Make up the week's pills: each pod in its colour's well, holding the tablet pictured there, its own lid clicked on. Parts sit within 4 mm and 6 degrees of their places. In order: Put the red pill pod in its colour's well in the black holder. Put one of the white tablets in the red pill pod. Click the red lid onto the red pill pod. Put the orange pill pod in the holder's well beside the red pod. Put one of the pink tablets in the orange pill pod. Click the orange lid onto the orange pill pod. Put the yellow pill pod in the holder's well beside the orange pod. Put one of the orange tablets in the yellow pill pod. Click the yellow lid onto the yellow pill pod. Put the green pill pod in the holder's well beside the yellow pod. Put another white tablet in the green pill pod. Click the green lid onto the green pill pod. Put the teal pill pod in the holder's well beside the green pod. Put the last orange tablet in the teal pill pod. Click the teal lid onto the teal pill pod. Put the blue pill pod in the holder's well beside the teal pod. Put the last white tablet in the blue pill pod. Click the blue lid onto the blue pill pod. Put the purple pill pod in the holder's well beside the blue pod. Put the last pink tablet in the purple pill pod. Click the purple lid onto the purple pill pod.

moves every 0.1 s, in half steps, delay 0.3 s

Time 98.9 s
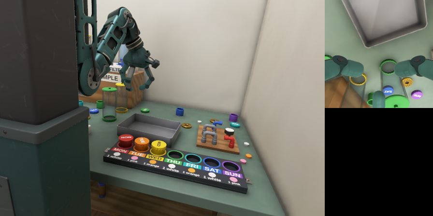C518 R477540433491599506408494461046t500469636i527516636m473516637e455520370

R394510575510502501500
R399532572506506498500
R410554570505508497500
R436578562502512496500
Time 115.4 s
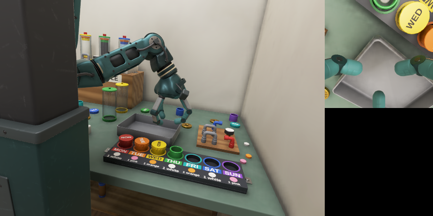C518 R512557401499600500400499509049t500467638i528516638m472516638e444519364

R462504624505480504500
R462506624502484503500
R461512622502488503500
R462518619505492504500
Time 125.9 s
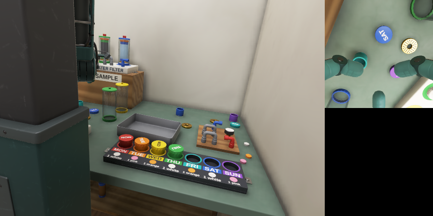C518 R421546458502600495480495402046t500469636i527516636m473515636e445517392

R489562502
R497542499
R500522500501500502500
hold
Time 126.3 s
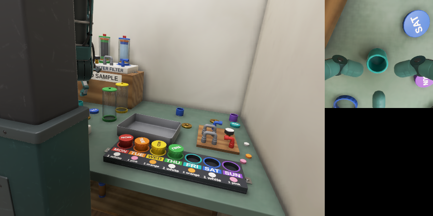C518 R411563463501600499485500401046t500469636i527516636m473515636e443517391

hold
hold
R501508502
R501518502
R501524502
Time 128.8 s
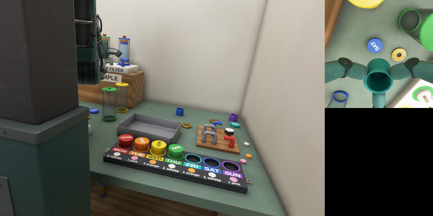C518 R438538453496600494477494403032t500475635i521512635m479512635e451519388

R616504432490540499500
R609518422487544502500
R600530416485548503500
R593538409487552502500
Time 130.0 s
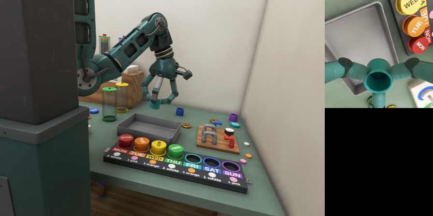C518 R504546404482598488408479468032t500475635i521512635m479512635e454520370

R575540407503558479500
R561544418504548481500
R543546438503534483500
R525544462499520488500
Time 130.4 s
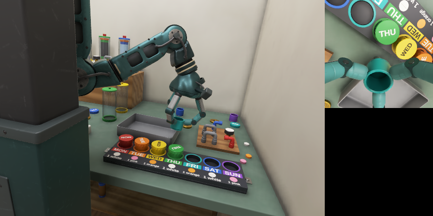C518 R523554384488599496401489513032t500475635i521512635m479512635e454520371

R511536483498510494500
R503522493
hold
hold
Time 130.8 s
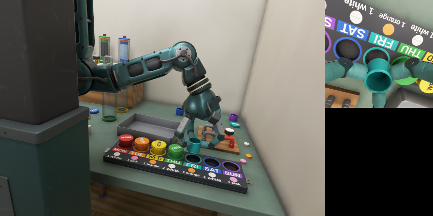C518 R533563370498600501408498538032t500475635i521512635m479512635e453520371

hold
R501502504
R500504507
R502508506i484490489m516490488
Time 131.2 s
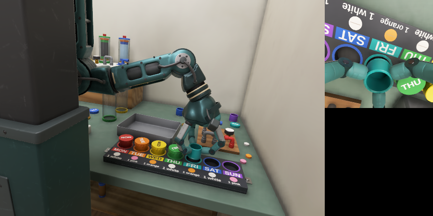C518 R533566369499600500408499540032t500475635i521512635m479512635e453520371

R501512502
R500516500
R500520500
R500518500
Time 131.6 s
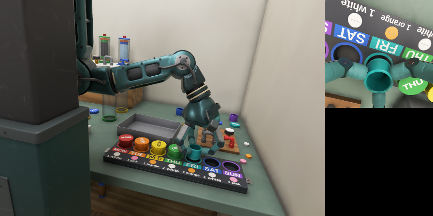C518 R533567371499600500408499540032t500475635i521512635m479512635e453520371

R500512500t500509495i488492492m513492491
Rt500503499i495497498m505497498
Rt500499500i500500501m500500501
Rt500498500i501501500m499501500
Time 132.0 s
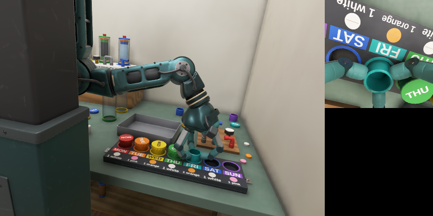C518 R533571371499600500408499540032t500475635i521512635m479512635e452520371

Rt500498500i501501500m499501500
Rt500498499i502501499m498501499
Rt500497499i503502499m497502499
Rt500498500
Ri502501500m498501500
Rt500499501i501500501m499501501
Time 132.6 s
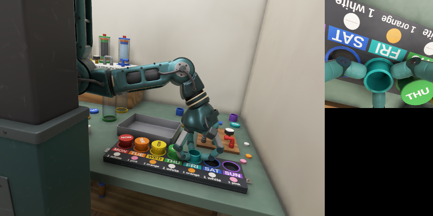C518 R533571371499600500408499540037t500473635i523513636m477513636e452520371

hold
hold
R503488501500502500500t500496504i505503505m495503505
R506476501500504500500t500492509i509505511m491505511
R526464507500514500500t500490513i508505512m491505512
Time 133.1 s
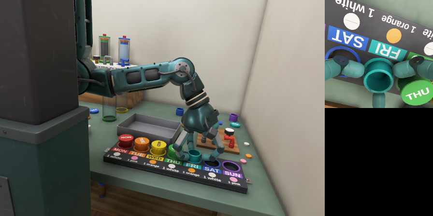C518 R533571371499600500408499540043t500470636i526515636m474515636e452520371

R550462510500528500500t500493509i506504508m494504508
R579466517500546500500i503502504
R601476522500558500500t500498501
R613490526500564500500t500499500
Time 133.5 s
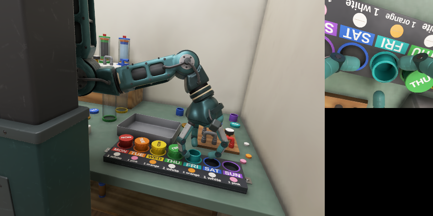C518 R537565371500600500412500547063t500461647i535520647m465520647e456520372

R610502525500566500500
R595512521500558500500
R576518517499548498500
R554522512499534498500
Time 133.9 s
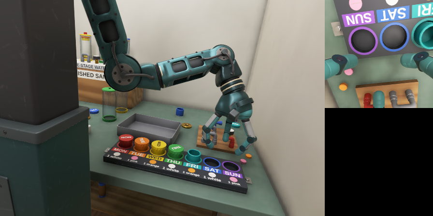C518 R559562376500600501440499580068t500458649i537521650m464521649e481516376

R536524507500522500500
R518524505500512500500
R506522501500506500500
hold
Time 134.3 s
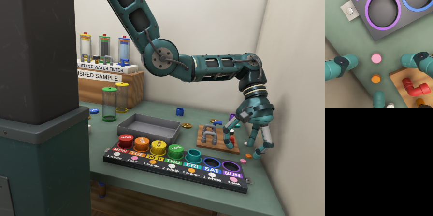C518 R574566380500600500468500595068t500458649i537521650m464521649e502505382

R500504500
hold
hold
R499506503
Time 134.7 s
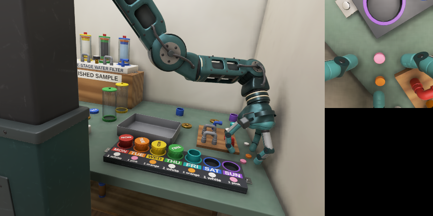C518 R576569380500600500472500596068t500458649i537521650m464521649e507502383

R498514504
R498514504
R499512503
R501510502
R500506500
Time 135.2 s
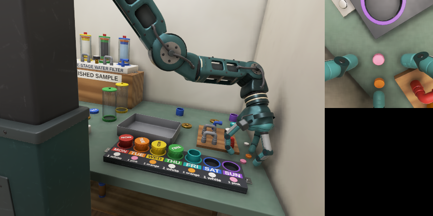C518 R575571381500600500472500596068t500458649i537521650m464521649e507502383

R495502496
R492500491
R487500487
R486500486
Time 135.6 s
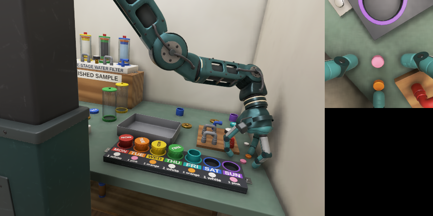C518 R575573381500600500472500596068t500458649i537521650m464521649e508501383

R488500486
R491500489
R494492494
R497484499
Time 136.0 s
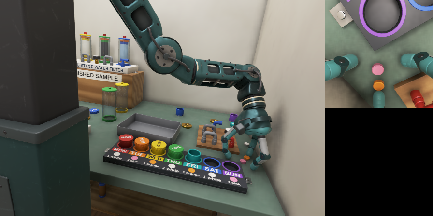C518 R573573378500600500472500596068t500458649i537521650m464521649e505504382

R502478503500498500500
R508478509500496500500t500502497i497498496m503498496
R519492518500490500500t500506492i492496489m507496489
R529510526500486500500t500511488i490494487m510494488
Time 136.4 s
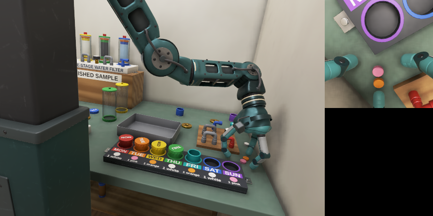C518 R572571377500600500472500596068t500458649i537521650m464521649e503505381

R521522520500490500500t500511491i490494491m509495492
R508524509i491495496m509495497
R501514502t500504498i495497499m506497499
Rt500502499i495497499m505497499
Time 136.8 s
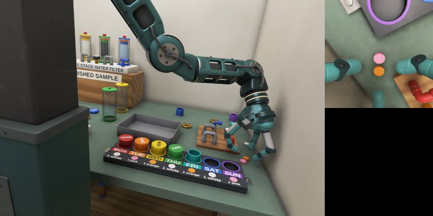C518 R576570381500600500465500594048t500467640i528516638m472516638e506503383

Rt500503499i497498500
Rt500505500
R501502502t500501499i495497498m505497498
R501508502t500503500i499500500m501500500
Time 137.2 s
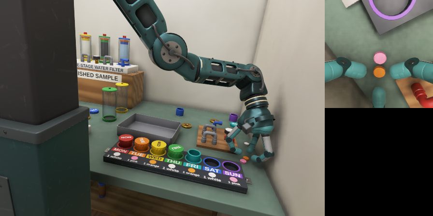C518 R577573382500600500464500593033t500473636i521512636m480512637e507501384

R501512502t500502499i496498498m504498498
R500514500t500501501i502501501m498501501
R500514500t500501500i498499500m502499500
R500510500t500503498i496498498m504498498
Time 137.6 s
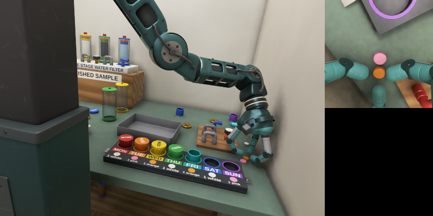C518 R577574382500600500464500593026t500477636i517510636m482510636e508501384

R500506500t500505501i497498501m504498501
Rt500504501i497498501m503498501
Rt500504502i497499502m503499502
R500500500t500504500i496498500m504498500
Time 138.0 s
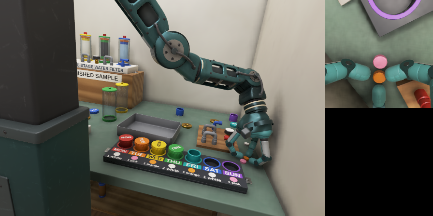C518 R577577382500600500464500593020t500479635i515509635m485509635e509500384

Rt500505500i501500500m499500500
R500500500t500505500
R500496500500498500500t500501499i497498498m503498498
R498486501t500501497i493496496m507496496
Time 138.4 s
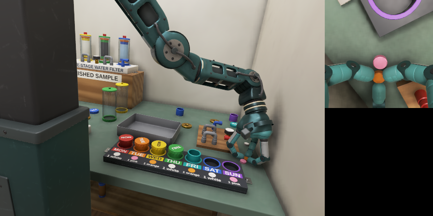C518 R577577382500600500464500593014t500484637i513507637m487507637e509500384

R496474501
R489460498500494500500t500503498
R477450494500488500500t500505497m506496496
R456446488500476500500i493496496m507496496
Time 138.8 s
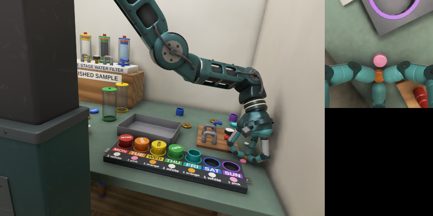C518 R577575382500600500463500593012t500485636i512507636m488507636e508501384

R435448481500464500500t500506496i492495495m508495495
R410462476500454500500i492495495m508495495
R393476473500446500500t500507496i491494494m509494494
R391490469498444501500
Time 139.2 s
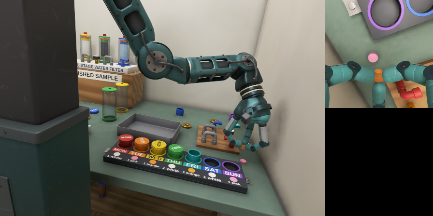C518 R570564380501600500451500587012t500485636i512507636m488507637e499508382

R396502471499446503500
R411512475501454502500
R427518481500464500500
R451526487500476500500i491494493m509494493
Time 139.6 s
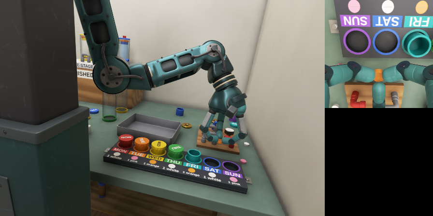C518 R548559374501600500422500562012t500485637i512507637m488507637e474518375

R471532493500486500500i491493493m509493493
R488530496501494502500i492493493m509493493
R497524499i492493493m508493493
R502514499i492493493m508493493
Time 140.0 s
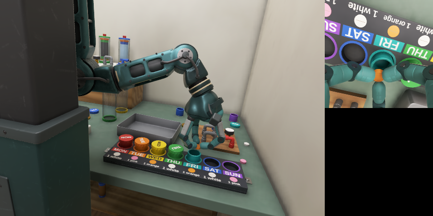C518 R534564370500600500409500542012t500485637i512507637m488507637e455520371

Ri492493493m508493493
Rt500506496i492493493m508493493
Ri492493493m508493493
Ri492493493m508493493
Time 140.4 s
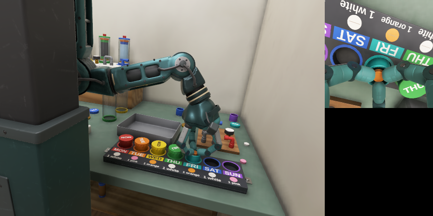C518 R533568370500600501409500540012t500485637i512507637m488507637e452520371

Ri492493493m508493493
Rt500503498i496496497m504496497
Rt500500501i499500500m501500500
Rt500499500i501500500m499500500
Rt500498500i502501500m498501500
Rt500497500i503502500m497502500
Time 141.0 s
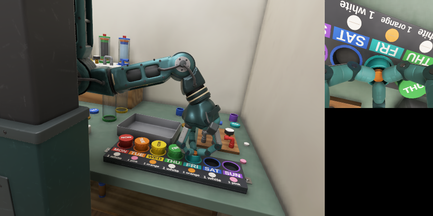C518 R533568370500600501409500541012t500485637i512507637m488507637e452520371

Rt500496500i504502500m497502500
Rt500493500i507504500m494503500
Rt500493500m494503500
Ri503502500m495503500
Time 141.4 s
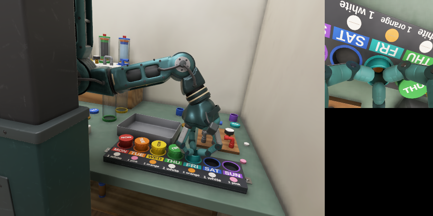C518 R533568370500600501409499541016t500483636i514508636m486508637e452520371

Rm496502500
Ri499499500m499500500
Rt500502500m501500500
R499494503
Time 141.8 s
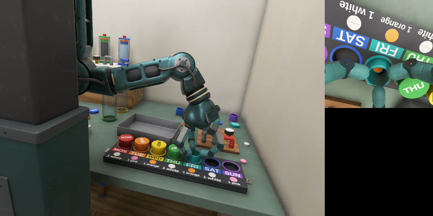C518 R533568370500600501409499541029t500476636i519511636m481511636e452520371

R500484507
R499476513t500502499i497498499m503499499
R498468516t500501500i500500501m501500500
R499472513i501500500
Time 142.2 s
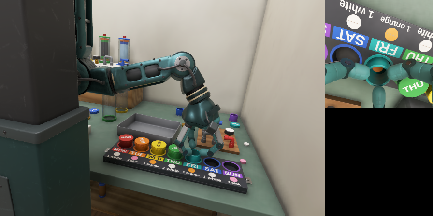C518 R533567370500600501409499541027t500478636i518511636m481511636e452520371

R501480509
R501490504
R499496503
hold
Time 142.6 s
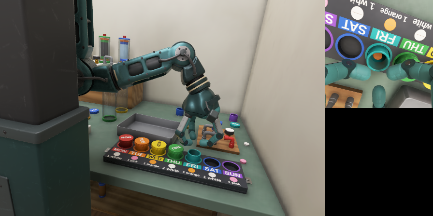C518 R533561373500600501409500541025t500479636i518510637m482510636e453520371

hold
hold
R500490500t500494500i505503500m495503500
R499476503t500489501i510506501m490506501
R497462517499506498500t500486506i514508508m486508508
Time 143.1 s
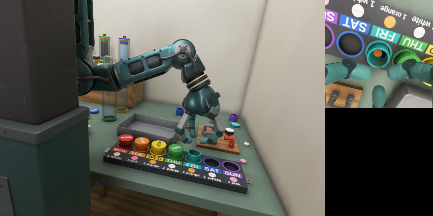C518 R533560374500600501409500541026t500479636i519511636m482511636e454520371

R494454535500514500500t500484513i512507512m488507512
R489460560500522500500i510506511m490506511
R486474579498528501500i505503506
R485488582498530501500
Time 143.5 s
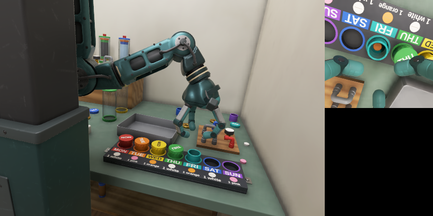C518 R532554376500600500410500543051t500467640i530517641m471517641e455520372

R486496577501528502500t500499501
R489500555501522502500t500500499
R493500536501514502500t500500499
R497500517
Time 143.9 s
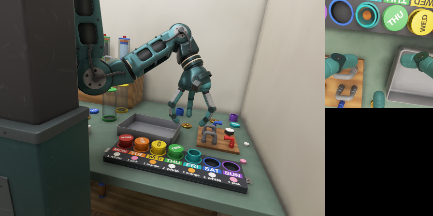C518 R529550392501600500421501561068t500458650i537521650m463521649e461520375

hold
hold
hold
hold
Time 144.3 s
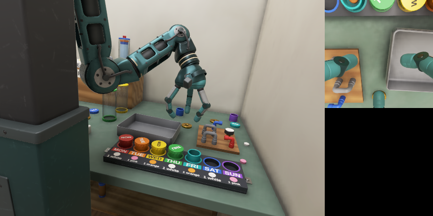C518 R528549399500600500426500568068t500458649i537521650m463521649e465520378

B497500500
B488500500
B475500500
B462500500
B452500500
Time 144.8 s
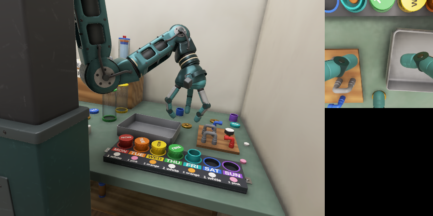C518 R528550399500600500426500568068t500458649i537521650m463521649e465520377

B444500500
B438500500
B436500500
B438500500
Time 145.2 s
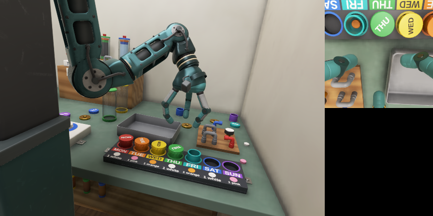C518 R525550384500600500426500568068t500458649i537521650m463521649e462520363

B442500500
B449500500
B458500500
B470500500
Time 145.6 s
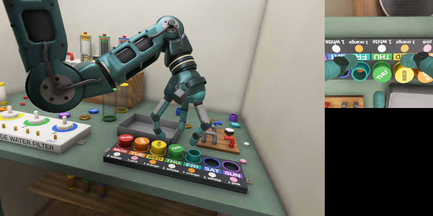C518 R519549357500600500426500568068t500458649i537521650m463521649e456520336

B482500500
B495500498
B503500491
B509500479
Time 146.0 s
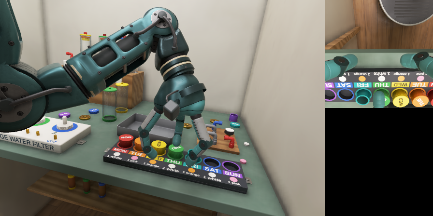C518 R515549338500600501426499568068t500458649i537521650m463521649e452520318

B512500466
R502500499 B516499454
R502500499500502500500 B519499444
R502500499 B522499437
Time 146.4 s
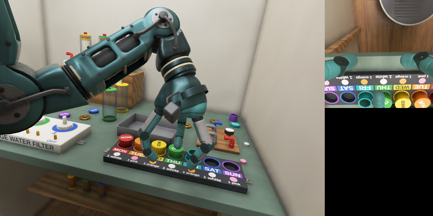C518 R516549337500600500428500569068t500458649i537521650m463521649e453520318

B524498431
B526498425
B527498424
B528498424
